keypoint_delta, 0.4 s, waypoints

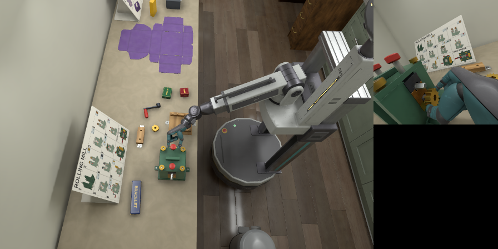R 7 1293 540, -4 44 -90, -100 -4 3, 15, tips 14 22 122, 15 71 123, 7 33 70, -8 29 65, -17 31 56. Base. Camera 1370, 6 88 47, 100 -6 0

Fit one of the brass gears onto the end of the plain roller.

R498500487489499500517501499t504523493i504477494m500500500r500500499l501500501
